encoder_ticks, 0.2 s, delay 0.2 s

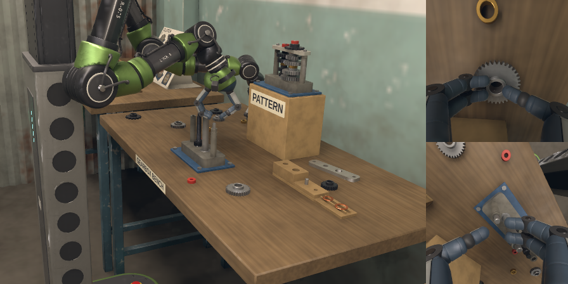R joints -15 -30 142 -25 -86 -135, 297 -199 149, -6 6 -100, -84 54 9, 20, tips 0 -19 129, 12 18 131, -12 18 130. L joints -16 20 68 -13 -49 -159, 636 81 14, 0 -1 -100, 100 0 0, 17, tips 0 16 127, 12 -18 131, -12 -19 131. Torso joints 739. Base. Camera -309 -1370 529, 43 84 -32, 89 -45 3
1874,1704,3660,1766,1069,508,20,0,-19,129,12,18,131,-12,18,130,1868,2272,2817,1899,1493,242,17,0,16,127,12,-18,131,-12,-19,131,739,0,0,2048

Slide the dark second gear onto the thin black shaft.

2042,1781,3620,1804,1043,500,40,0,-29,129,12,28,130,-12,28,130,1860,2244,2898,1906,1441,230,2,0,9,124,12,-12,128,-12,-13,128,739,0,0,2048
